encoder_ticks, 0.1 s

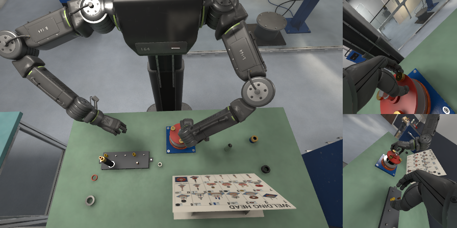R joints 61 77 -99 122 89 -31 -42, 340 -221 205, 0 0 -100, 26 97 0, 37, tips 12 15 105, 20 64 105, 5 64 106, -9 34 55, -18 33 50. L joints 73 24 -122 90 109 -69 -125, 319 114 115, -1 0 -100, 100 -5 -1, 35, tips 13 -16 104, 20 -62 105, 6 -66 106, -8 -34 56, -17 -33 50. Torso joints 858. Base. Camera 651 36 936, -46 -1 -89, 2 100 -2
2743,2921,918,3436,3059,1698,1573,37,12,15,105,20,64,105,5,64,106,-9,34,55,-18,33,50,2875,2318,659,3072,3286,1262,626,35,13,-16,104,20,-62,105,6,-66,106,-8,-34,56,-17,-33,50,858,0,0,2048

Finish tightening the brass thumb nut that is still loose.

2744,2921,920,3435,3064,1695,1571,37,13,14,105,20,64,105,5,63,105,-9,34,55,-18,33,50,2889,2263,637,3054,3261,1215,551,20,13,-16,104,19,-53,103,5,-48,101,-8,-34,55,-17,-33,50,856,0,0,2048
